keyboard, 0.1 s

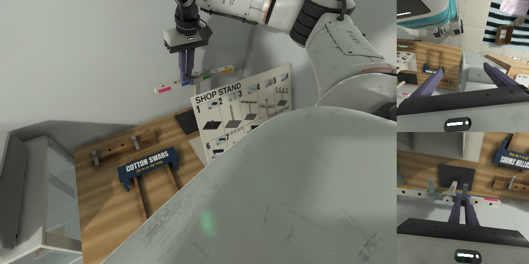R -46 338 562, -8 98 15, -88 0 -48, 13. L -307 112 -21, 0 100 0, -70 0 -72, 128. Base. Head -46 50. Camera 574, 0 76 65, 100 0 0

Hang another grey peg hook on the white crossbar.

R> z15
